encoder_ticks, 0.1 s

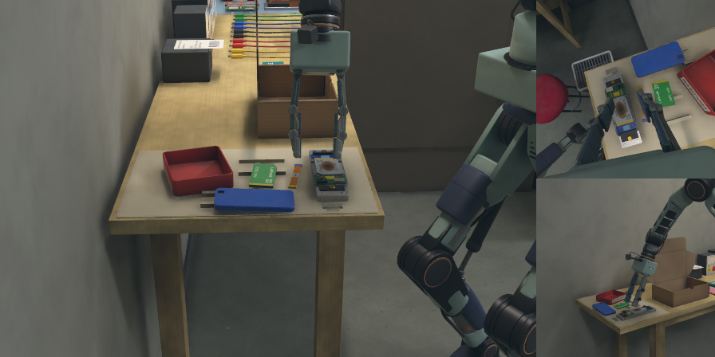R joints -22 39 -43 106 66 55 65, 566 6 63, 24 34 -91, 84 -55 1, 51. Torso joints 290. Camera 1170 873 524, -45 -77 -44, -86 51 -1
1798,2494,1558,3255,2796,2671,2788,51,290

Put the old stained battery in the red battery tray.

1800,2493,1556,3293,2807,2674,2721,51,290
